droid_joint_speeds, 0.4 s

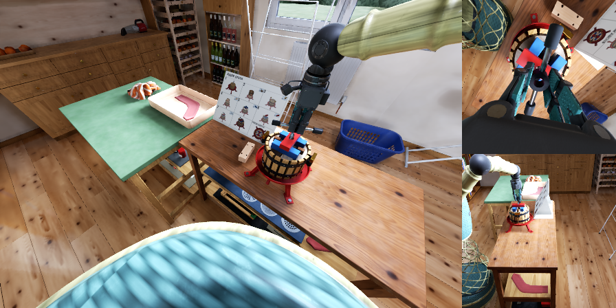R joints 139 20 57 110 -49 -67 -31, 612 39 1044, 0 1 -100, 99 16 0, 29. Torso joints 528. Camera 120 37 1375, 59 32 -74, 47 -88 0

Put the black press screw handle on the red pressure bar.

[-0.01, -0.01, -0.01, 0.00, -0.01, 0.02, 0.01, 0.83, 0.000]
